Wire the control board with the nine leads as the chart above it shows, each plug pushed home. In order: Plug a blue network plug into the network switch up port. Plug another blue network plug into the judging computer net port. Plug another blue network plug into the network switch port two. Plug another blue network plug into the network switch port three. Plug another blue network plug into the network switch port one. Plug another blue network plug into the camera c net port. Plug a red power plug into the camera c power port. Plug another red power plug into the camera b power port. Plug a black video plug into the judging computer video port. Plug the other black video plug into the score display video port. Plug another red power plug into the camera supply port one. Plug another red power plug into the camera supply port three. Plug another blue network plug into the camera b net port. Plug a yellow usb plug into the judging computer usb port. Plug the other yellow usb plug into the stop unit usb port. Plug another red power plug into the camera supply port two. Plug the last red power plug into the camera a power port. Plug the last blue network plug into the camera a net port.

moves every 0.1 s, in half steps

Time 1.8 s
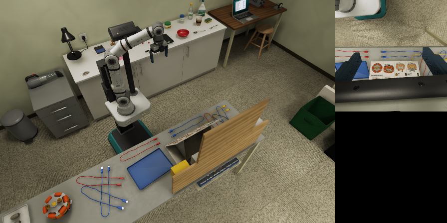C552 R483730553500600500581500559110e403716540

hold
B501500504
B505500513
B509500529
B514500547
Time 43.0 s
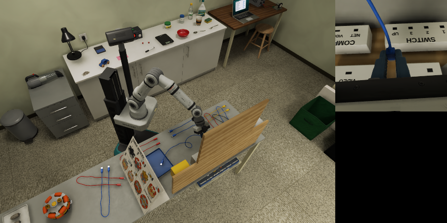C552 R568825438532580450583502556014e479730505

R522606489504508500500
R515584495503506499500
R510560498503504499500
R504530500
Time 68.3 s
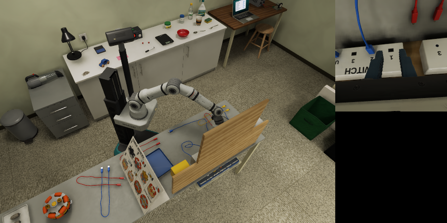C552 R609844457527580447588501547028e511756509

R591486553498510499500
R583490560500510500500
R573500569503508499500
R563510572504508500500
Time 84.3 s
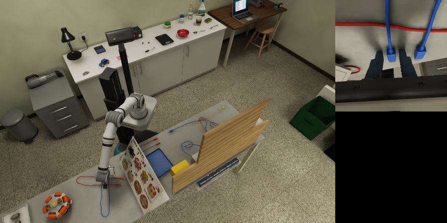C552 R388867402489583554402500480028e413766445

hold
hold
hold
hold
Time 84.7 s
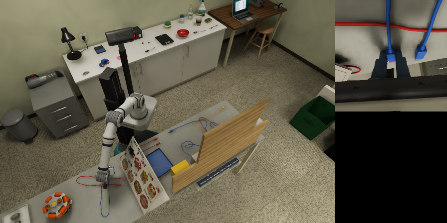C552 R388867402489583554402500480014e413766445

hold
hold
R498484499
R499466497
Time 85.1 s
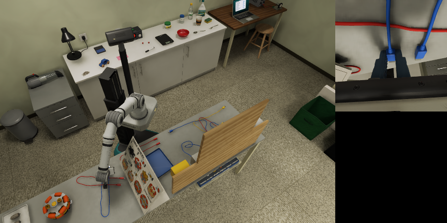C552 R388866402489583554402500480014e413766445

R498438495
R496416494497496501500
R489388489496484500500
R484370487494468500500
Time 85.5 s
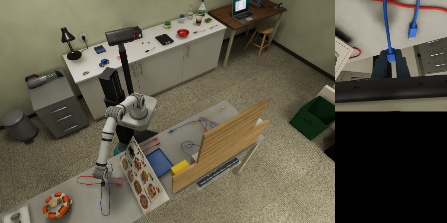C552 R387850401486584552403500475014e414758450

R476362479490450502500
R471364475490438504500
R468366472492430508500
R468374472495428511500
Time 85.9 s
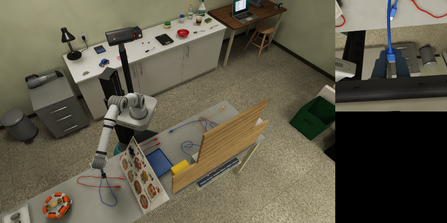C552 R381822396466587537421495439014e419744461

R476396475497436512500
R482420482500450511500
R486446486501466509500
R489454489501472507500
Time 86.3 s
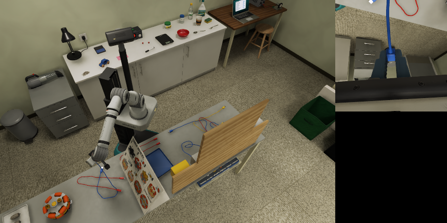C552 R377805392449584520449489415014e423737470

R487428484505458515500
R482388475507442525500
R481360468507436531500
R481354468509440536500
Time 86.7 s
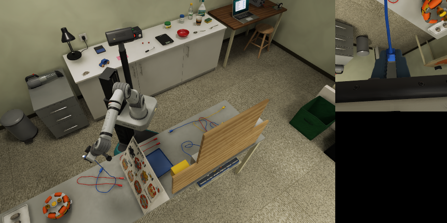C552 R374784388433575502484489402014e426731478

R482354471510448539500
R485352472507456542500
R485350474504466543500
R488352478504474543500
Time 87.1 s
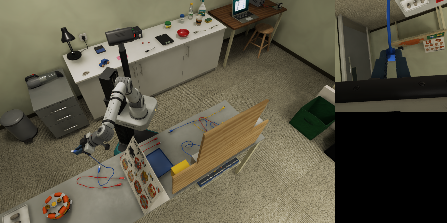C552 R370754382418554482518495402014e429727485

R491350481501482544500
R492350484497488544500
R493348491493494543500
R497350497489498541500
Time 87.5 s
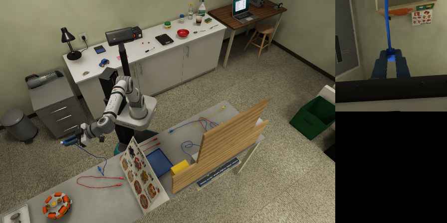C552 R369723379408527473528501404014e430727485

R502350505488502540500
R505350513488504540500
R509360521488506538500
R511374526490506535500
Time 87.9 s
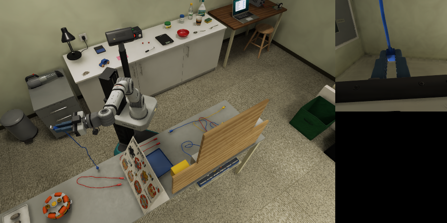C552 R370693382403500475525502403014e431728483

R513398527490506528500
R511424522492506520500
R506460511495504513500
hold
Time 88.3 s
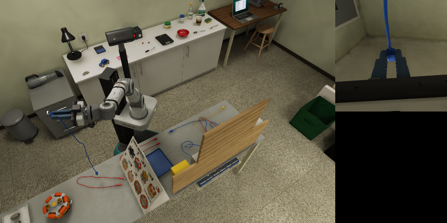C552 R372677387404484479522500402014e432728482

hold
hold
hold
hold
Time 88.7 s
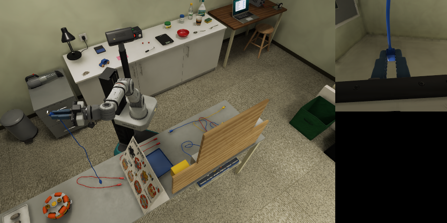C552 R372677386404483479521500402014e432728482

hold
hold
hold
hold
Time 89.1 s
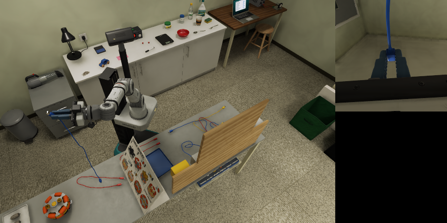C552 R372677386404483479521500402014e432728482

hold
hold
hold
hold
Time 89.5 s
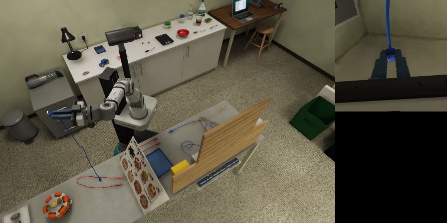C552 R372677386404483479521500402014e432728482

hold
hold
hold
hold
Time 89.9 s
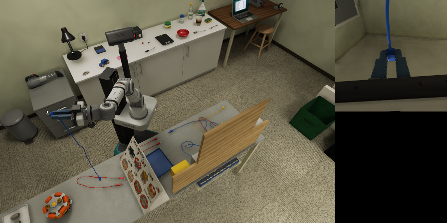C552 R372677386404483479521500402014e432728482

hold
hold
hold
R495498507502500496500
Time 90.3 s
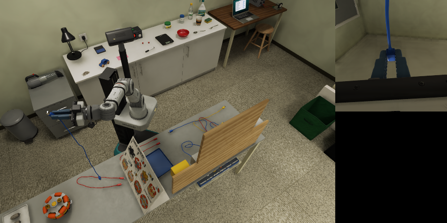C552 R372677386404483479521500402014e432728482

R489500517504498491500
R483502530508498482500
R479504541510496476500
R482510544512496470500
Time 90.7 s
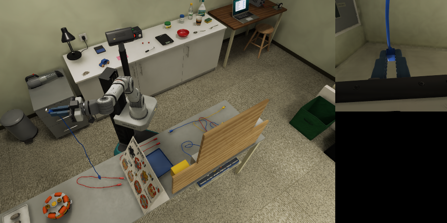C552 R369678392403494477523502403014e431726486

R485518548516494467500
R493524543519494465500
R501528539522492463500
R506530537524490462500
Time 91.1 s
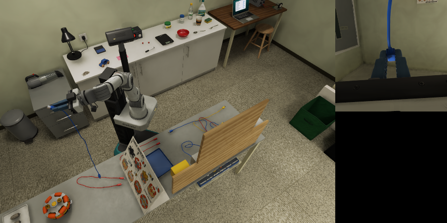C552 R367682400406520473529508405014e430724491

R508530538525486461500
R511528546526478459500
R514526551525470456500
R520520560521458455500
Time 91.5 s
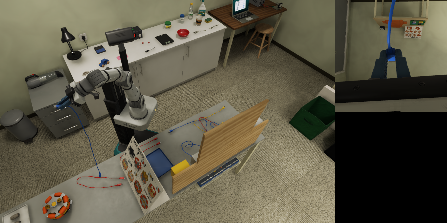C552 R369688409421551467546514412014e428723495

R529520560516450455500
R545516560513440458500
R559512557509434463500
R574506552503428467500
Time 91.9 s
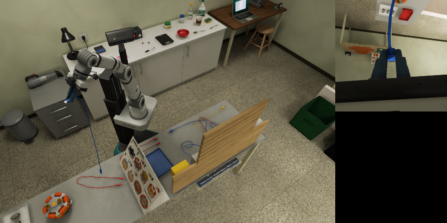C552 R377692421456573448579504439014e425719508

R586500549499426471500
R599492548494424478500
R610486548490422483500
R622478550485424489500
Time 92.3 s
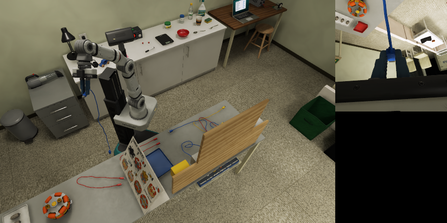C552 R397691431500575433599489488014e429717522

R628476553483428493500
R629474555484432496500
R623474559484436498500
R616472561484440498500
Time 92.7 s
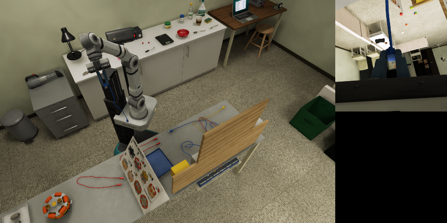C552 R422685442535566434592488537014e436716532

R612472564486442498500
R616470561486442498500
R622468555484438496500
R632470542482436492500
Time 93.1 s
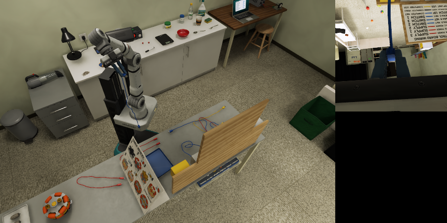C552 R446679455561559447569494572014e438717537

R638474522483436489500
R640480502485440485500
R635488487488446482500
R628498477492454482500
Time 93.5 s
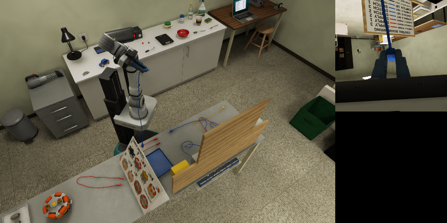C552 R473675457583548471534499594014e435717535

R618504477496458483500
R600506487499464487500
R582504499500468489500
R569502505500472489500
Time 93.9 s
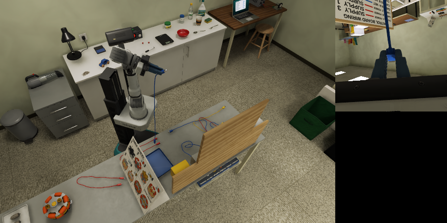C552 R494675455592539493508500600014e434716526

R562500496500474489500
R562500471502478486500
R560500454501480481500
R559504442503482477500
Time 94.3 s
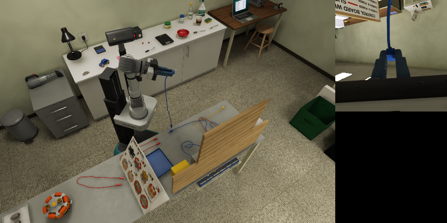C552 R506675451595530509491500600014e436717516

R554506438504486476500
R547506444503490477500
R536506454503494482500
R521504474502496490500
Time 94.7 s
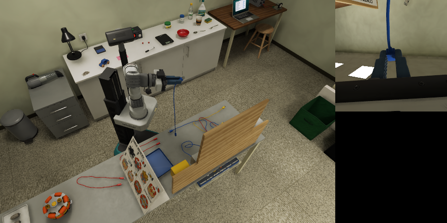C552 R516676440597515517482500598014e440720504

hold
hold
hold
hold
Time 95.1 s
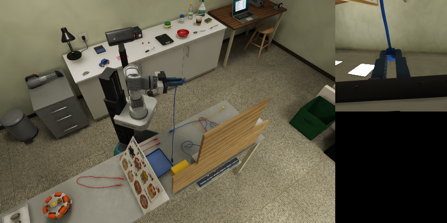C552 R517677439597513518482500598014e440720503

hold
hold
hold
R507530499499502502500
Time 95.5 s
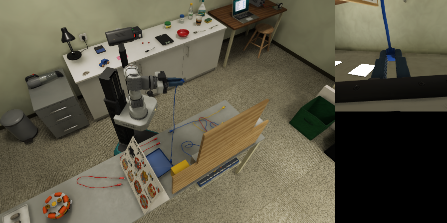C552 R517677439597513518482500598014e440720503

R514564502500502506500
R524598510499500513500
R533616520498500521500
R550622531497500527500
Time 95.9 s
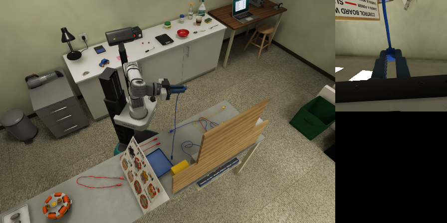C552 R522694440596521517482499598014e439718511

R564612544498498532500
R578602552496500535500
R581594555497502540500
R574596561500510541500
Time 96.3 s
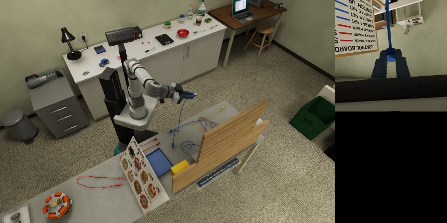C552 R537716450589543517483497598014e440717517

R563602563506518544500
R547608565510528545500
R535610567510538545500
R525610571505544539500
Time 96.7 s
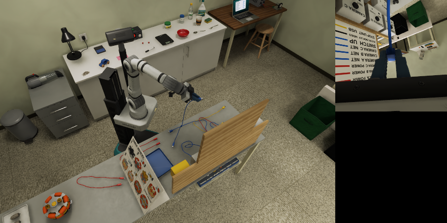C552 R547738463573568505504489599014e439717524

R521604576498546532500
R521592580490544520500
R528582579485542509500
R546584556490538502500
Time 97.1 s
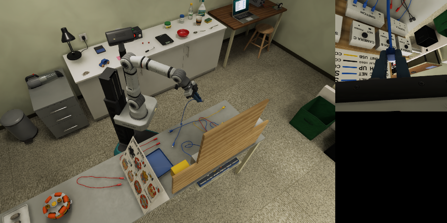C552 R553758479560577479536497593014e433716529

R565590527497534501500
R577602493502532505500
R575606475506530507500
R571608469506528507500
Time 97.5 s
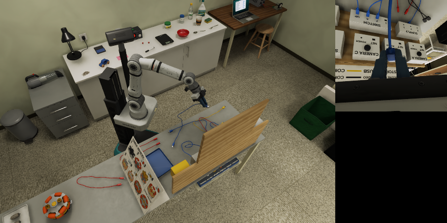C552 R567777480551579466556499583014e448718525

R567610469506528507500
R565614475504528506500
R560616480502526505500
R557620482501524503500
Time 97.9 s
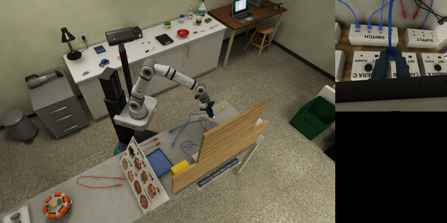C552 R580801474540582460571499570014e471724520

R552620485501522503500
R546624489501522503500
R544624488499520502500
R549618477500518500500
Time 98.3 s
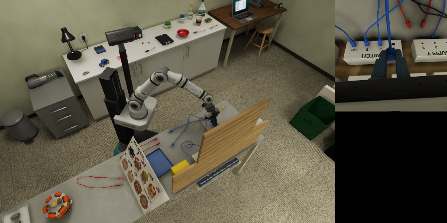C552 R591826472532583455581501558014e491735516

R553606461501514498500
R554578438501510498500
R551550424
R541526428
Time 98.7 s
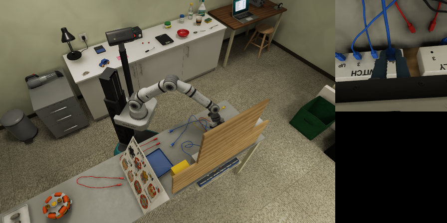C552 R601843461528583453586500552014e506750509

R528516447
R516506472498498499500
hold
hold
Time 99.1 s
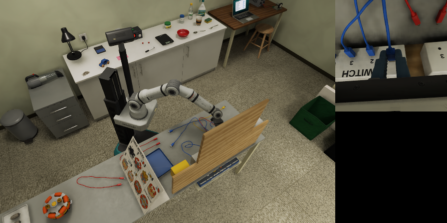C552 R606846453529583453585500553014e509755506

hold
hold
R503520493498500499500
R508542486494500498500
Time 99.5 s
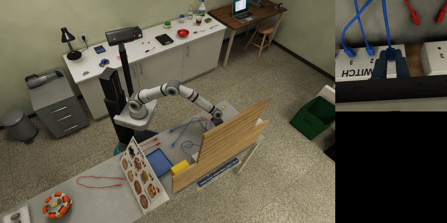C552 R606846453529583452585500553014e510755505

R511548483
R510534487
R507516488
R505506487
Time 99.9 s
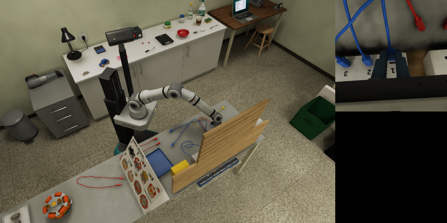C552 R608854450530582451585501553014e513761504

R506500490
R504498491
R504500491
R506500490
